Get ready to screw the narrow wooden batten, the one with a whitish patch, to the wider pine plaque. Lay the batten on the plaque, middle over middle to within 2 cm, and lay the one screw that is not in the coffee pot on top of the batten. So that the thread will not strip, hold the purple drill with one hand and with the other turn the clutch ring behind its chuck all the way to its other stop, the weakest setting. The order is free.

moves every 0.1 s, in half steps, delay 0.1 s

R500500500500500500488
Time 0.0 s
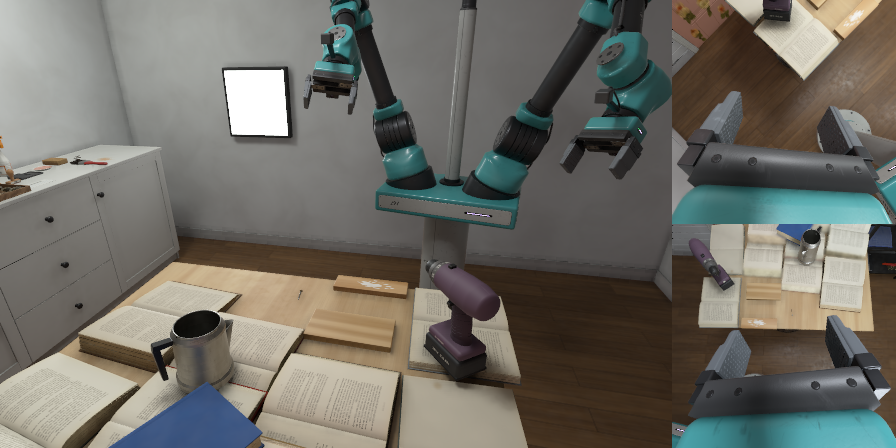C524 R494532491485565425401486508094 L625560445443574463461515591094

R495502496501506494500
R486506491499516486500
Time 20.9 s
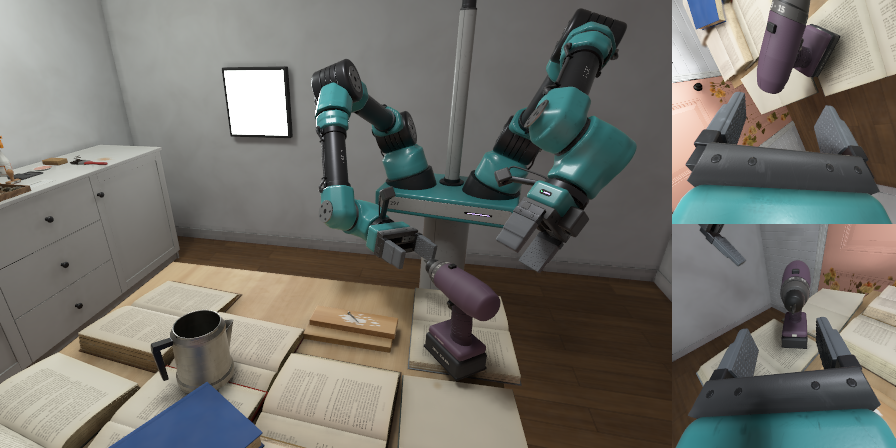C524 R538596423549505413414486451073 L568579390441577474566564539086

R498490474491512502500 L461534482492508496500
R504496479496504501500 L476524488
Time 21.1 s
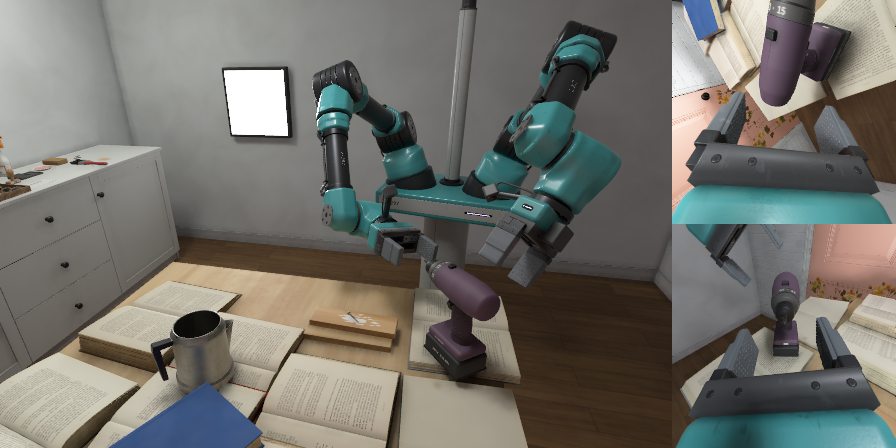C524 R538594420542501409411483458073 L563584388442577474570564533086

R504498489 L489512496498500501500
R502500496
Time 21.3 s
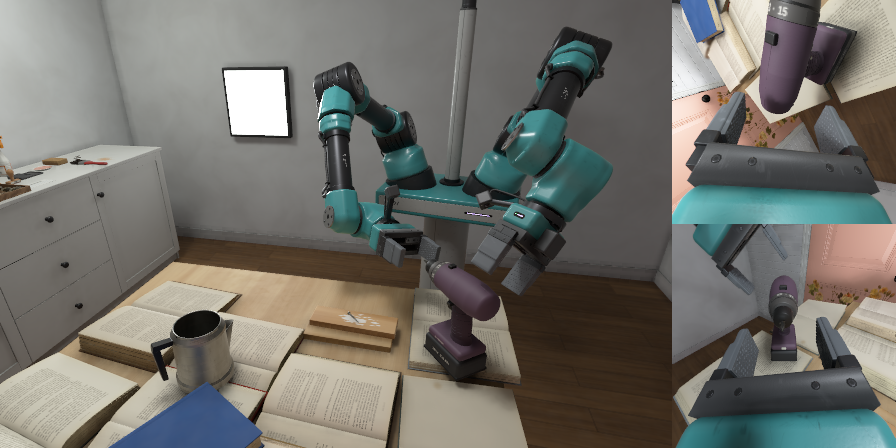C524 R538594418542500409411482459073 L561586386442577473570564532086

L500498500500500500500
hold
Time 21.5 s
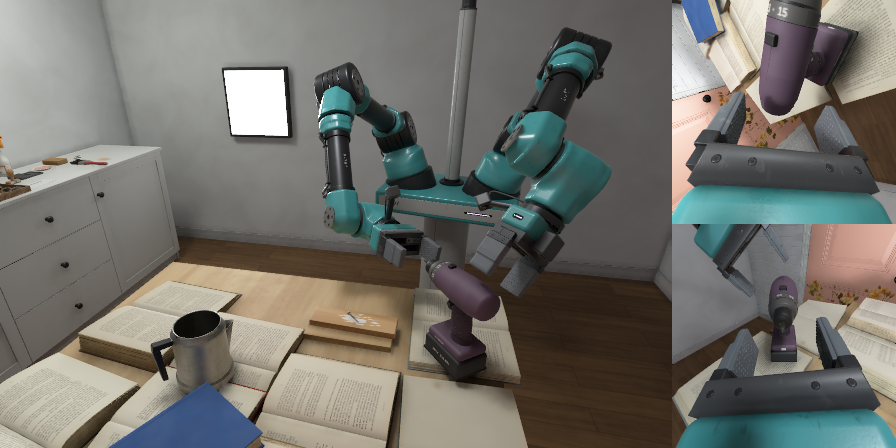C524 R538594418542500409411482459073 L560586387441576473570564532086

hold
R502500496 L493506498
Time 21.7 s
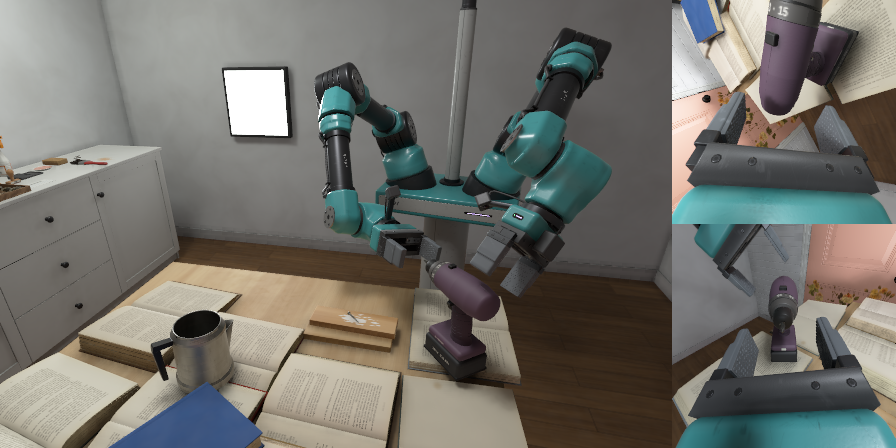C524 R538594418542500409411482459073 L560586386442577473570564532086

R504502489 L485514494
R510502483 L474524489
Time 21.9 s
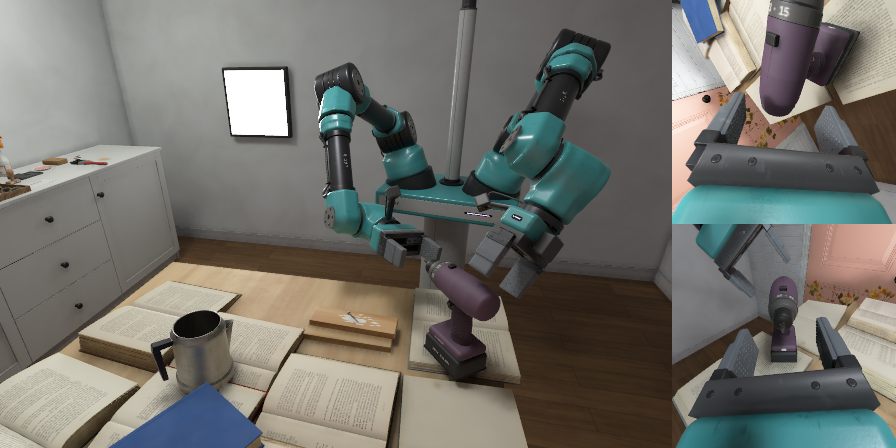C524 R539594417542500409411482459073 L559587386442577473570564532086

R512502479500502500500 L469530486
R512502476 L470530487
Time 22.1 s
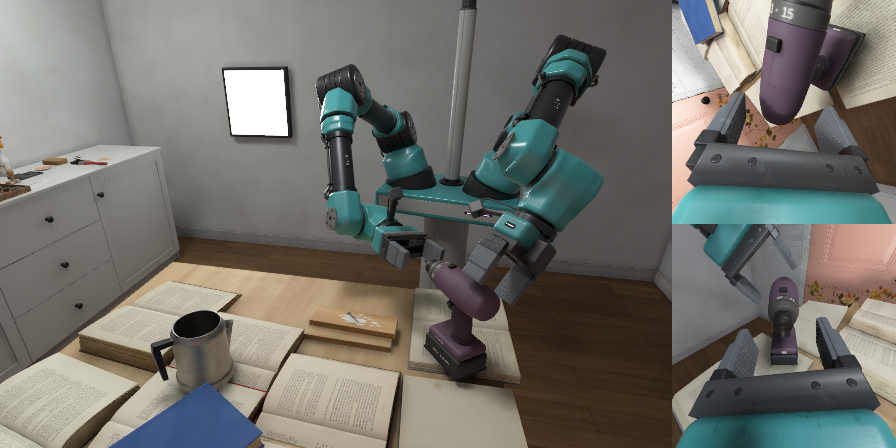C524 R540594415541500409410482459073 L556590384442577473570564532086

R514500475 L476528488
R510500480 L484520492
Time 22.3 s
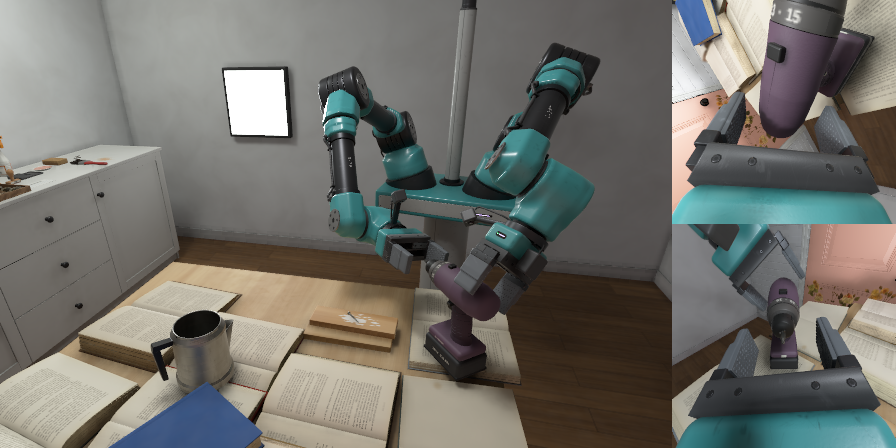C524 R541594413541500409410482460073 L553593383442577473570564532086

R508502487 L491512494
L496504498
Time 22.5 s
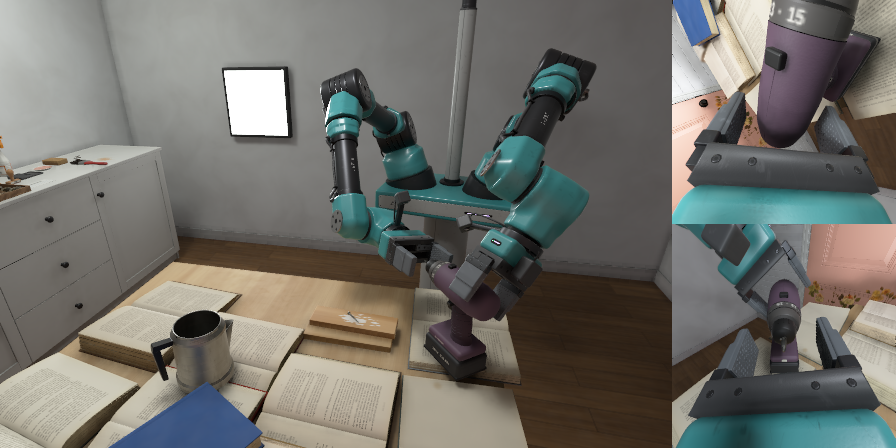C524 R542594411541500409410482460073 L552595383442577473570564532086

hold
L500500500
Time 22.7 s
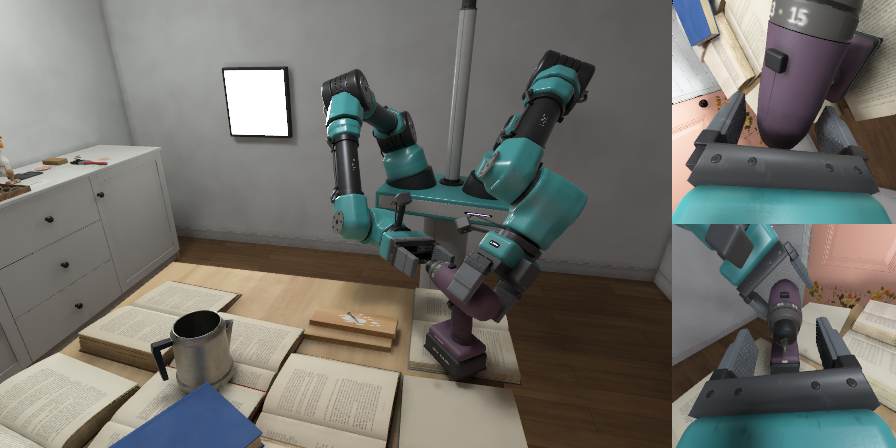C524 R543594410541500409410482460073 L551595382442577473570564532086

hold
R499500498 L500500500500502500460
R501500494
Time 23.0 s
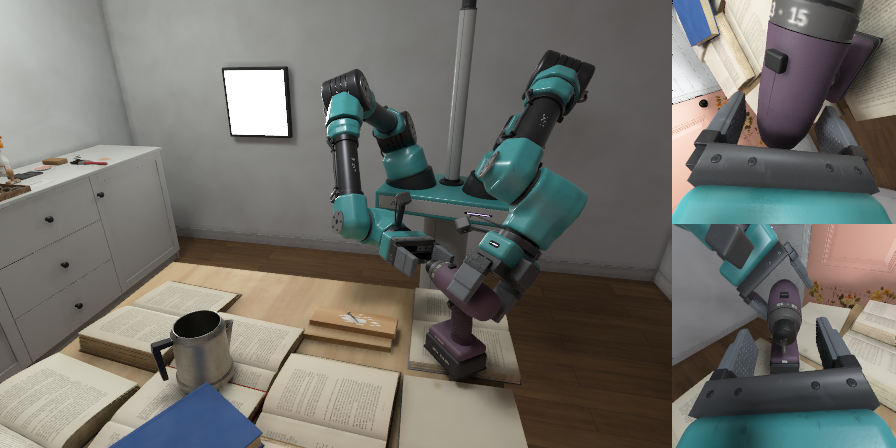C524 R543594410541500409410482460073 L551595382442577473570564532086

R503500490
R506500485
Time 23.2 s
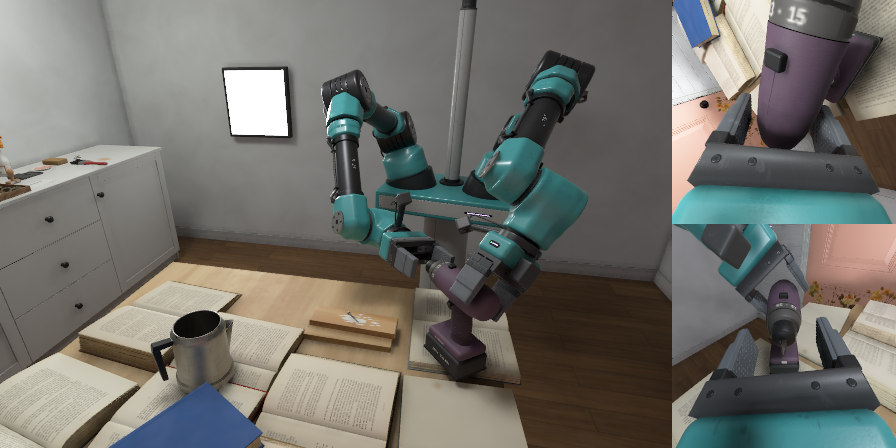C524 R543594409541500409410482460073 L551595382441577474570564531069

R510500480
R512500479
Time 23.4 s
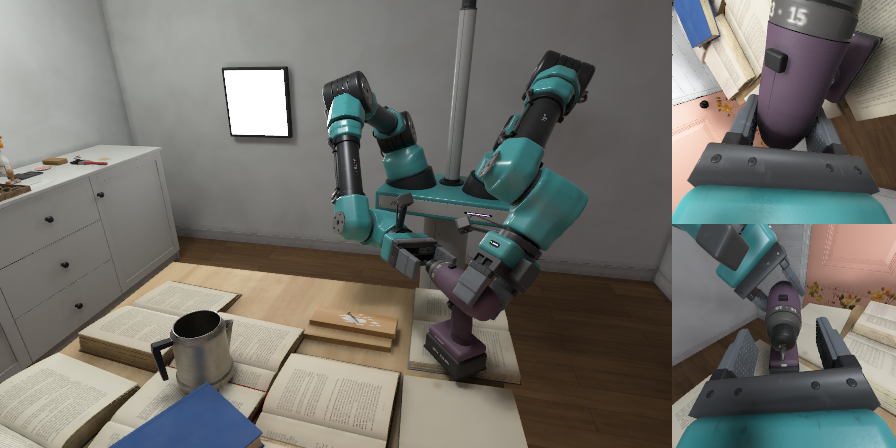C524 R544594407541500409410482460073 L551595382441577474570564531056

R510502480
R507502482
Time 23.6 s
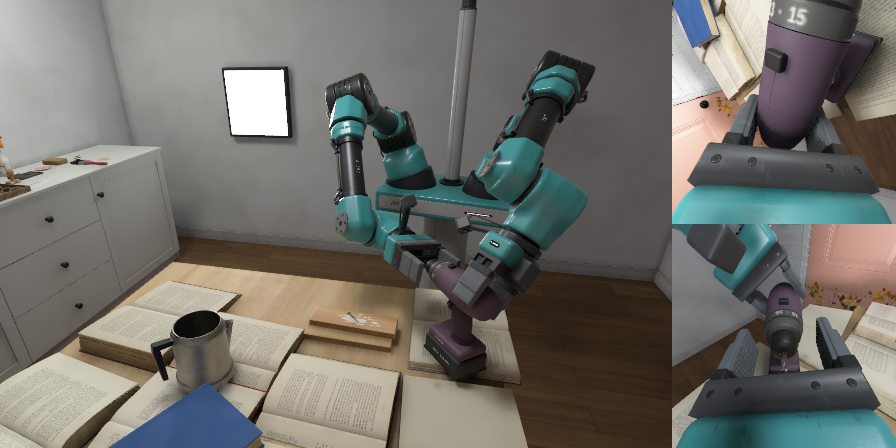C524 R545595405541500409410482460073 L551595382441577474570564531056

R506500488
hold
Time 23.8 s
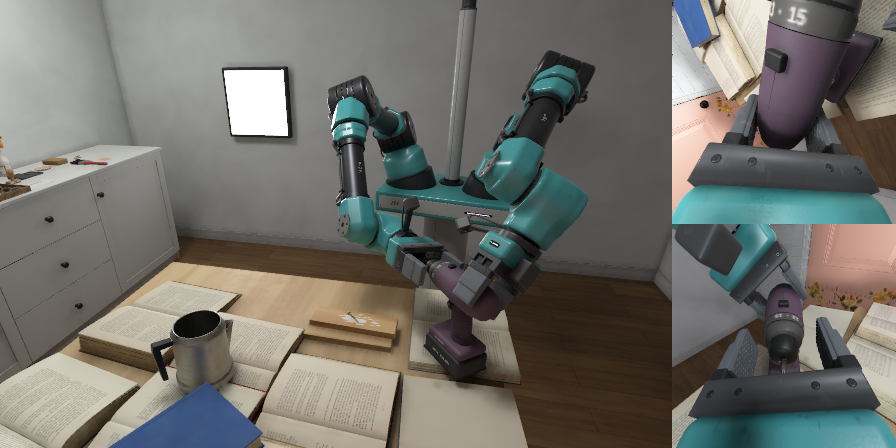C524 R545595403541500409410482460073 L551595382441577474570564531056

R500500497
hold
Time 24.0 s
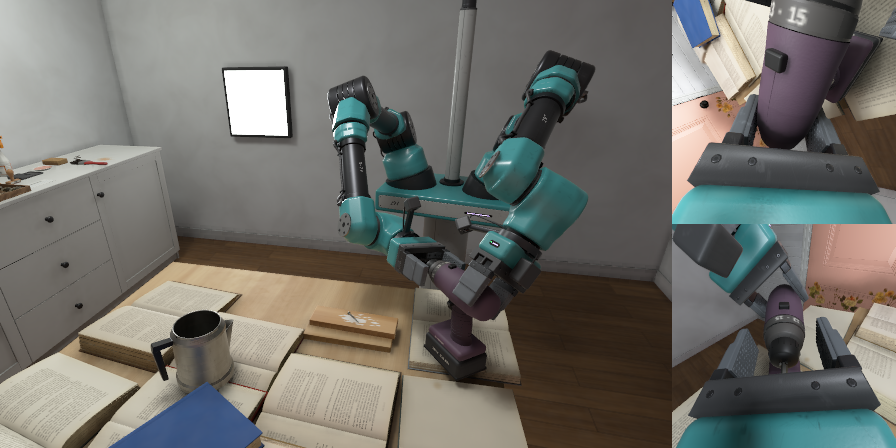C524 R546594403541500409410482460073 L551595382441577474570564531056

hold
R501500502500500500463
hold
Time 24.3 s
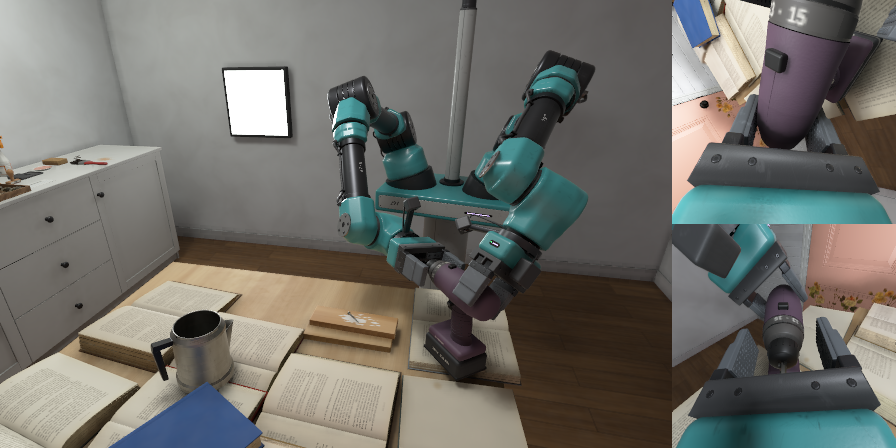C524 R546594403541500409410482460073 L551595382441577474570564531056

R500500500
hold
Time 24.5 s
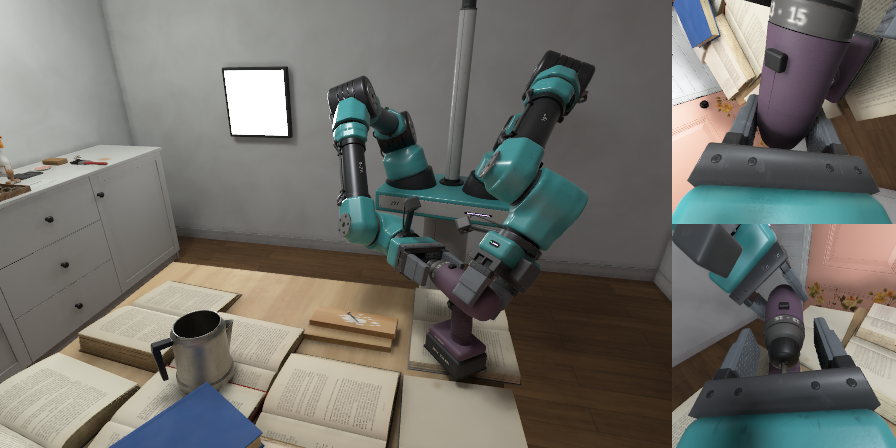C524 R546594403541500409410482460063 L551595382441577474570564531056

hold
hold
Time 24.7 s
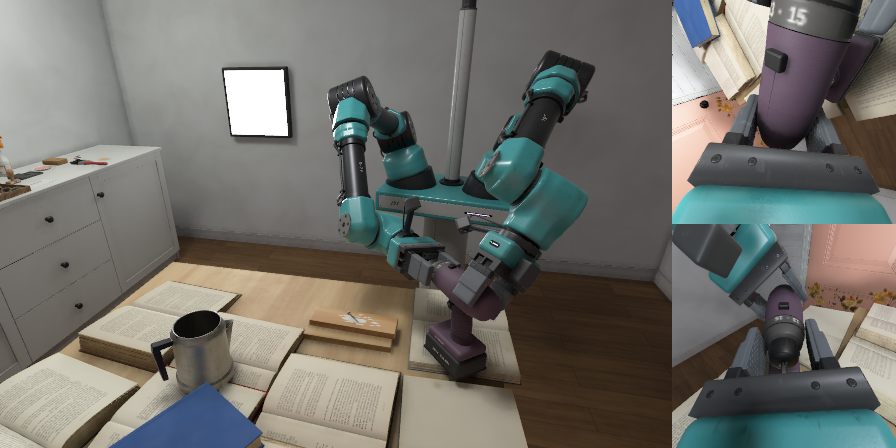C524 R546594403541500409410482460046 L551595382441577474570564531056

hold
hold
R500500500506500485500
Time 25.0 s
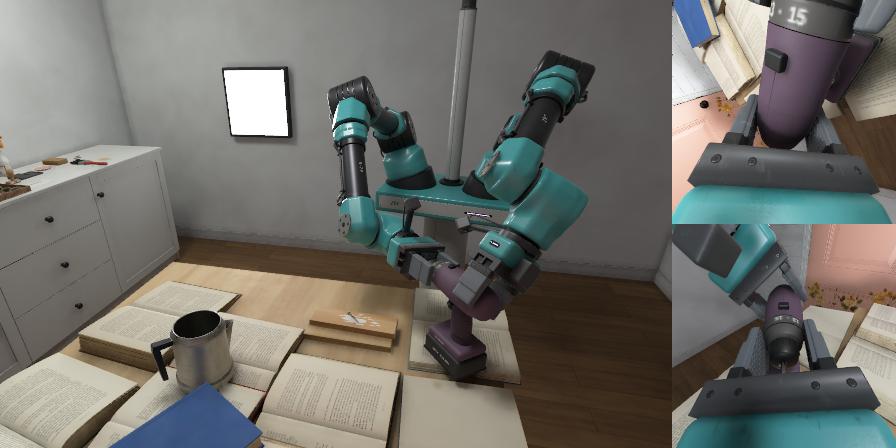C524 R546594403541500409410482460046 L551595382441577474570564531056

R500500500514500469500
R500500500525500446500
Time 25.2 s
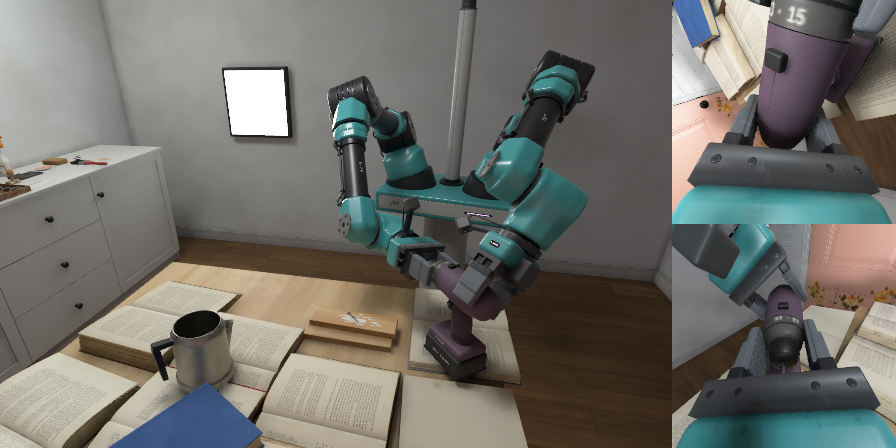C524 R546594403541500409410487459046 L551595382441577474570564531056

R500500500533498425500
R500500500538498414500
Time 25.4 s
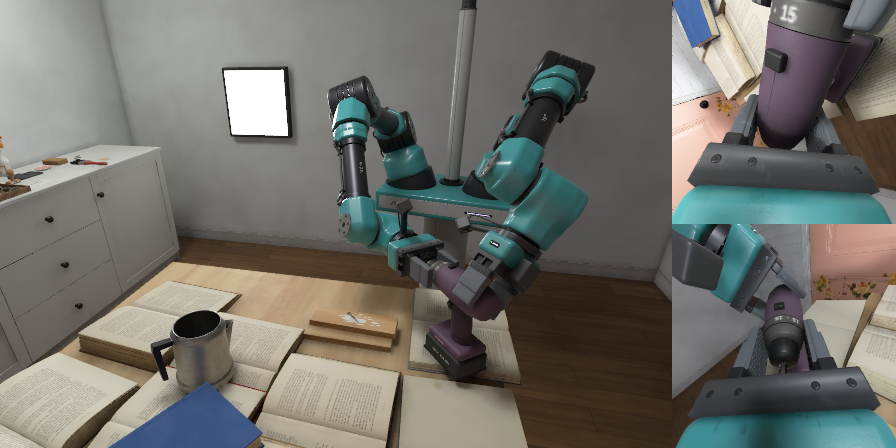C524 R546594403541500409409508459046 L551595382441577474570564531056

R500500500538498411500
R500502500540498410500
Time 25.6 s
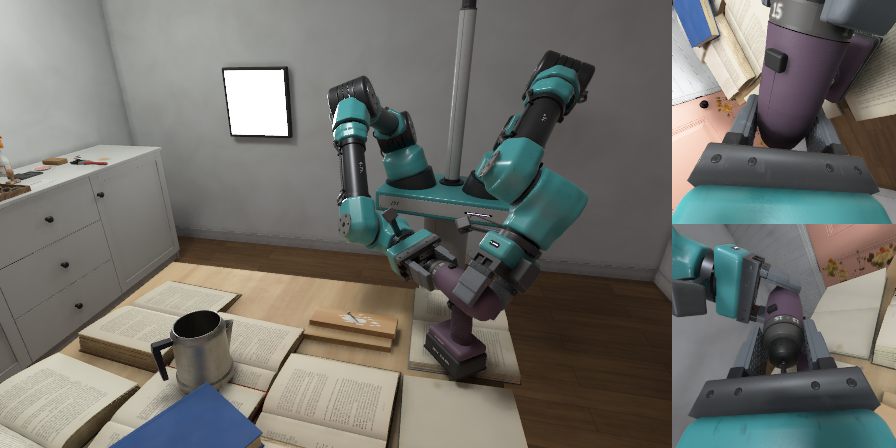C524 R546594403541500409417542463046 L551595382441577474570564531056

R499502498538498411500
R499502498540498410500
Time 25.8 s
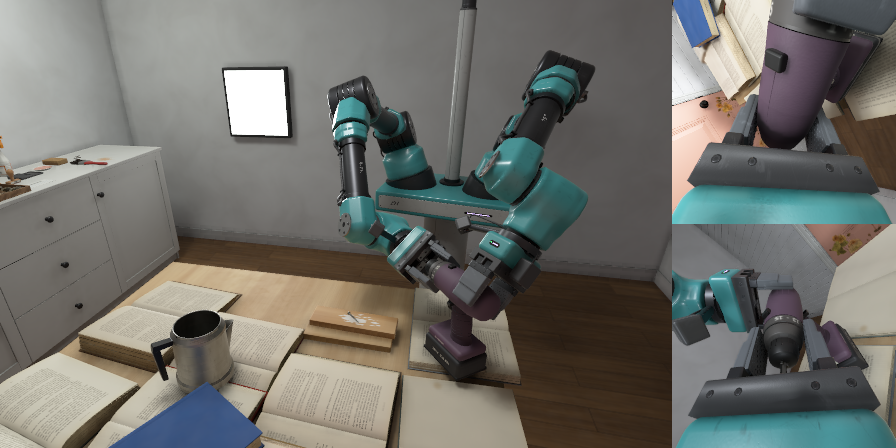C524 R546594403541500409436572472046 L551595382441577474570564531056

R499502498540500410500
R499502498538500411500
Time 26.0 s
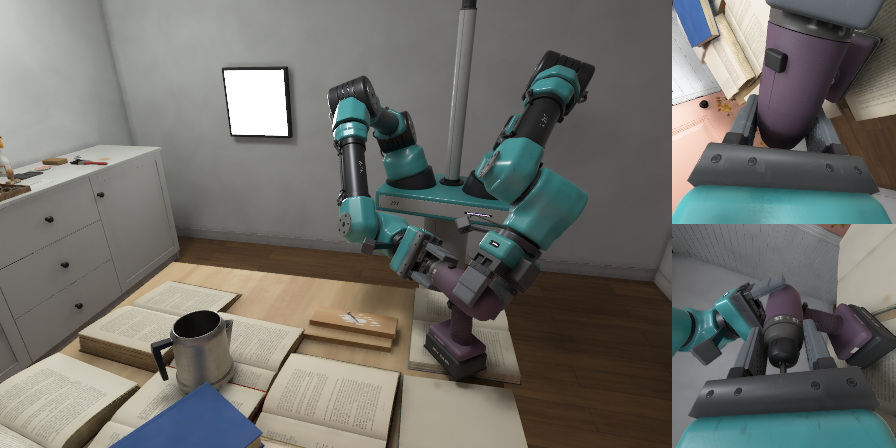C524 R546594403541500409464592484046 L551595382442577474570564531056

R499502498539500413500
R499502498539500413500
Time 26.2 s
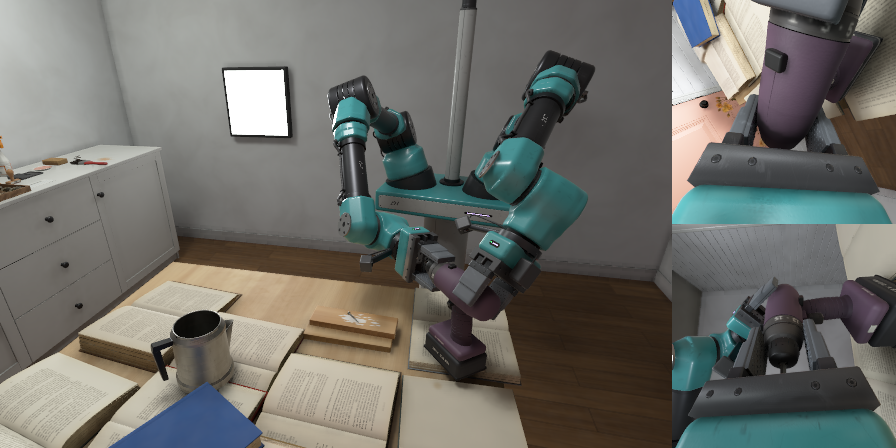C524 R546594403541500409497600499046 L551595382442577474570564531056

R499502498539500413500
R499504498535498421500
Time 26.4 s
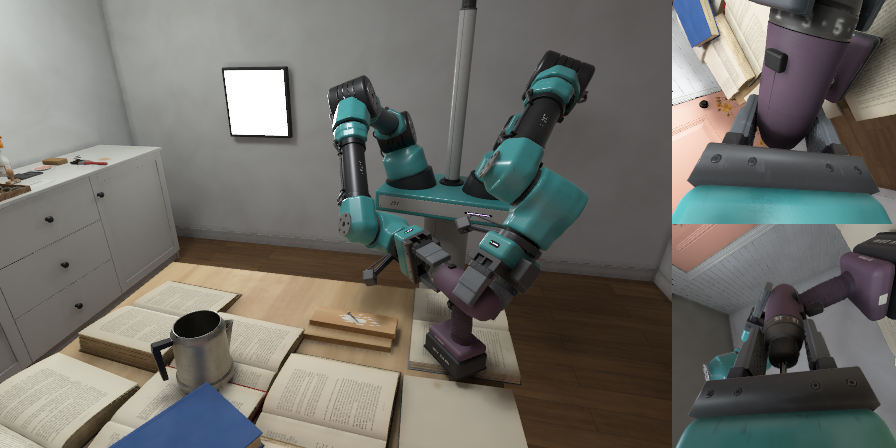C524 R546594403541500409529595513046 L551595382442577474570564531056

R499504498529500433500
R499504498523500450500
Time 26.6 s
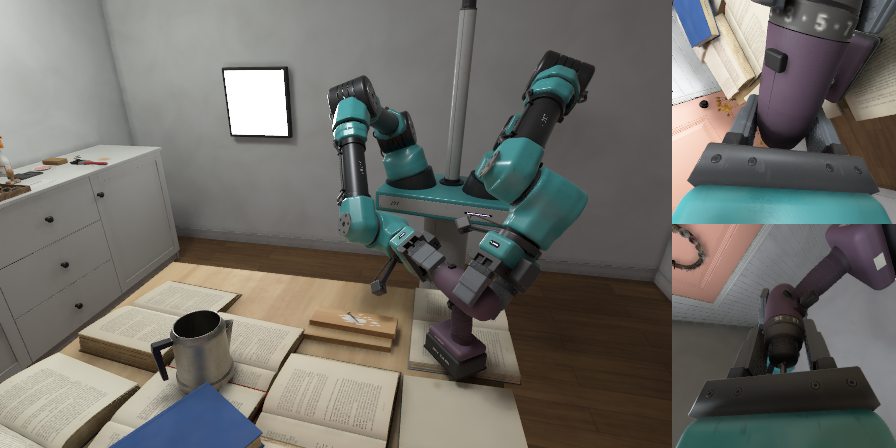C524 R546594403541500409556579525046 L551595382442577474570564531056

R499504498514500469500
R499504498508500484500
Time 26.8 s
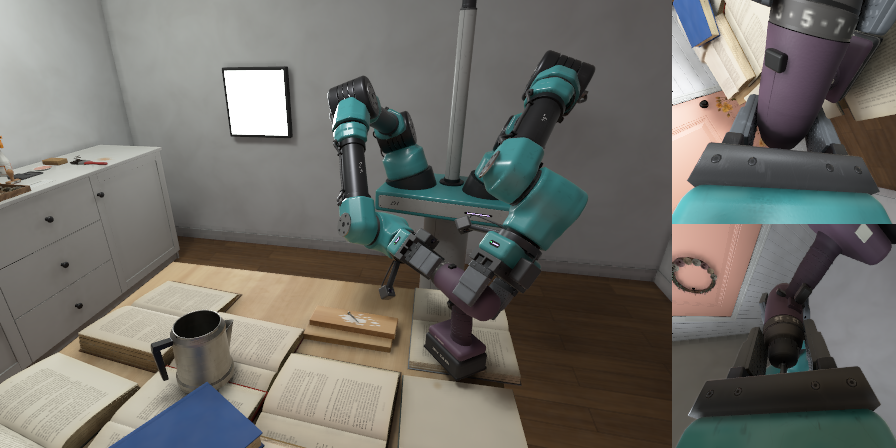C524 R546594403541499409570564531046 L551595382442577474570564532056

R500504500
hold
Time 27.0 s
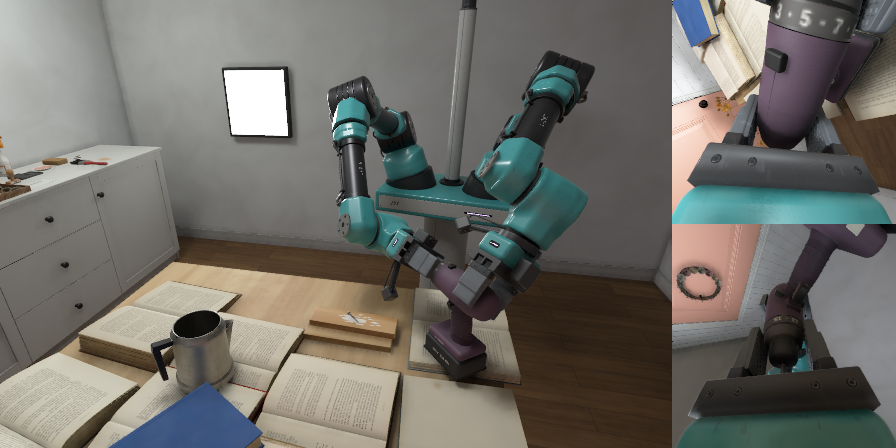C524 R545594403541499409573560533046 L551595382442577474570564532056

hold
R502502499502500499528 L500500500500500500530
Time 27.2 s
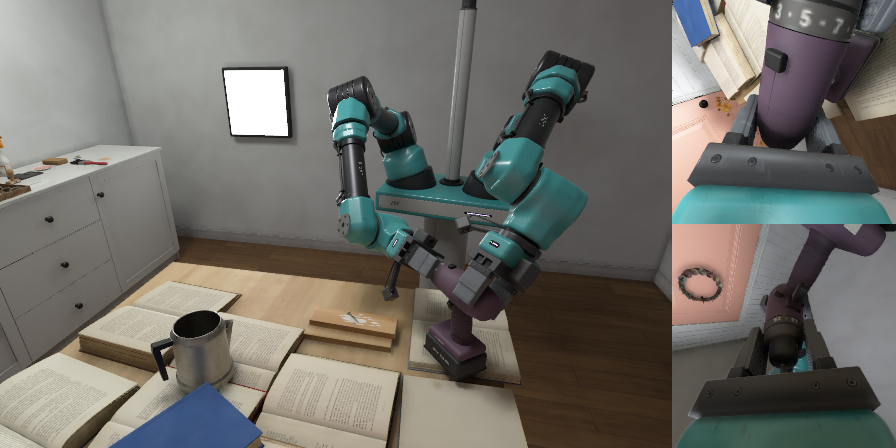C524 R545594403541499409574559533045 L551595382442577474570564532056

hold
hold
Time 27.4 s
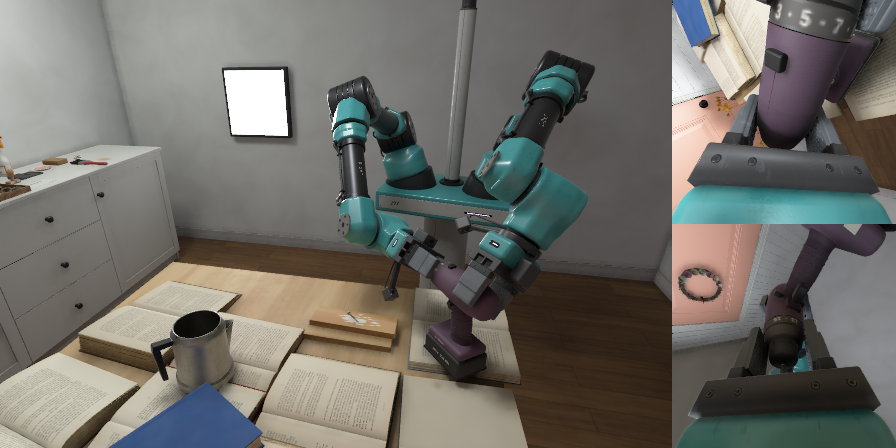C524 R546594403541500409574559533050 L551595382442577474570564532065

R500500500502500499500
hold
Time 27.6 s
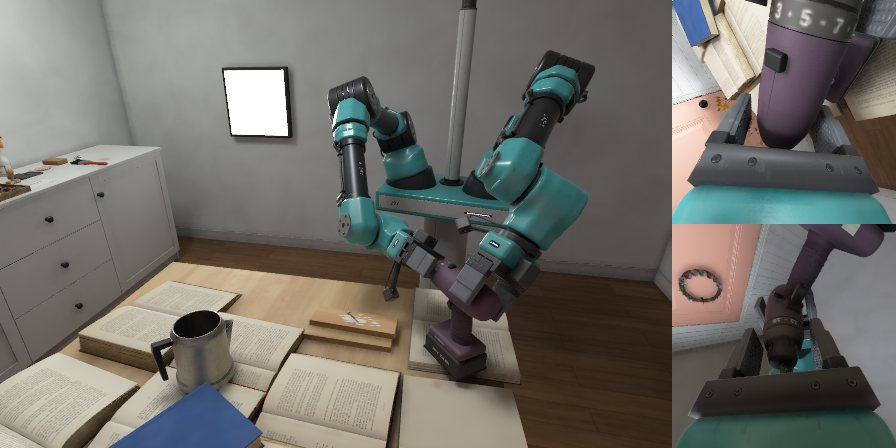C524 R546594403541500409574558533064 L551595382442577474570564532078

hold
hold
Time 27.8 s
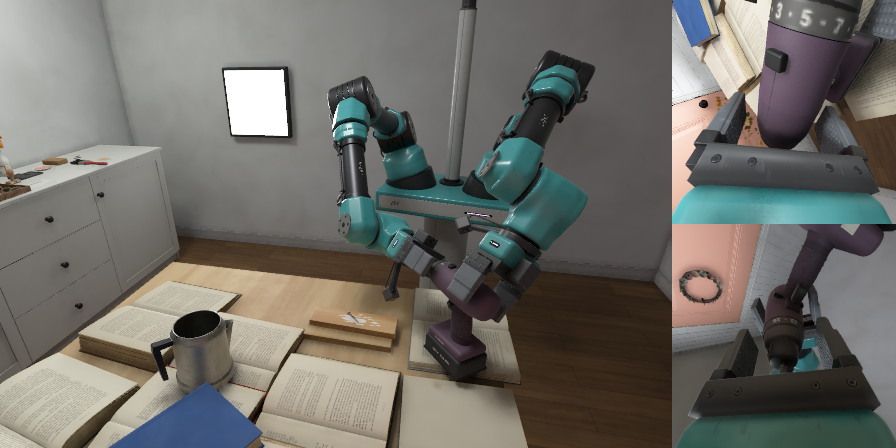C524 R546594403541500409574558534073 L551595382442577474570564532086

hold
R500500503500500503500 L503498500
R498500507498500504500 L507492502
R492500516496500505500 L515480506
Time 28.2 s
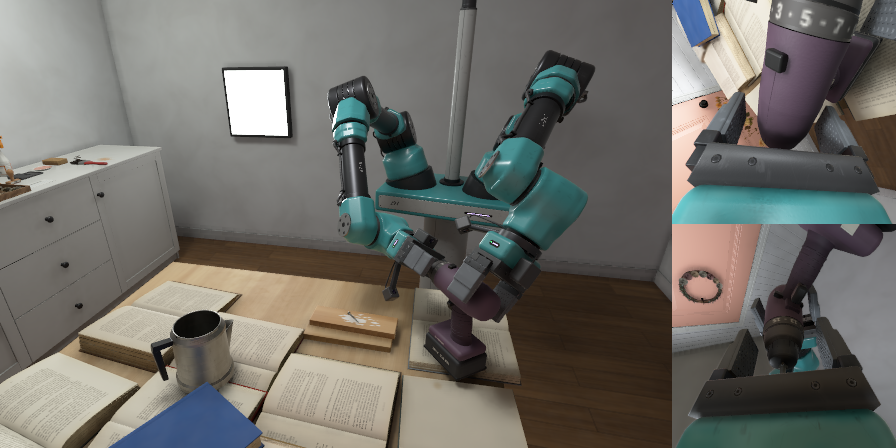C524 R546594403541500409574559533073 L552595382442577474570564532086

R486500528498500507500 L523468510
R480500543 L534456515
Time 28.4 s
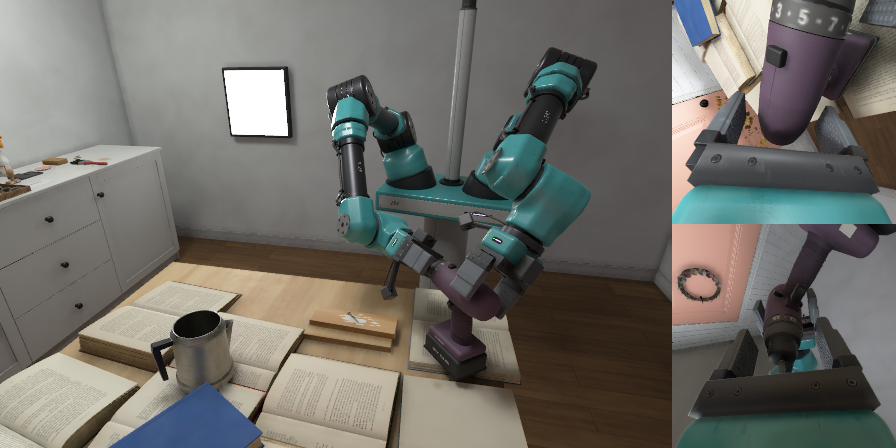C524 R545595405541500409573560533073 L553593383442577474570564532086

R475500556 L544444519
R469500566498500501500 L548438521
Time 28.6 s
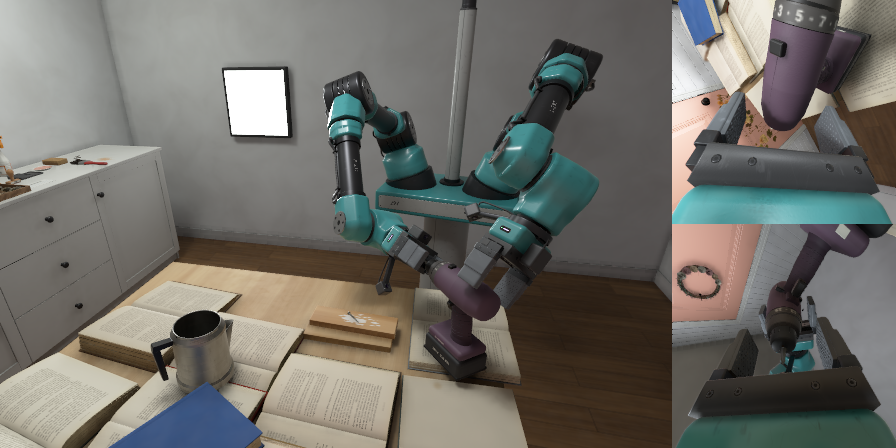C524 R542595411541500409572562533073 L558587385442577473570564532086

R467500570 L548434524
R471500562 L541444522
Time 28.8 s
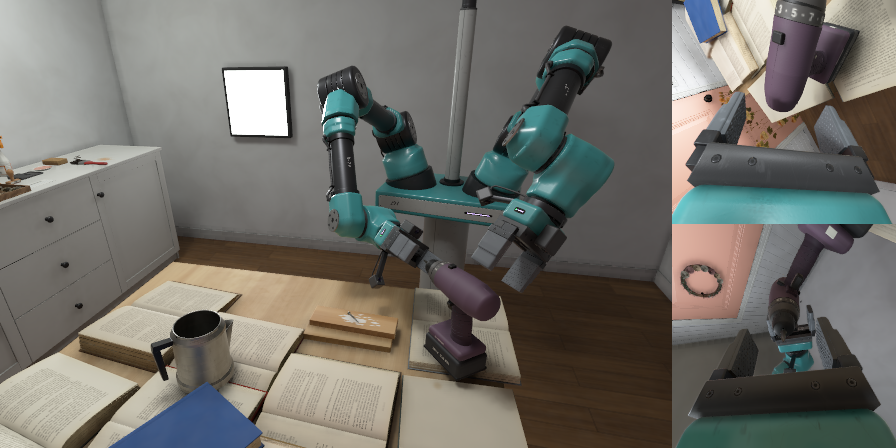C524 R540595416541500409571562532073 L562582387442577473570564532086

R481500544 L531458514
R489502526 L518478507
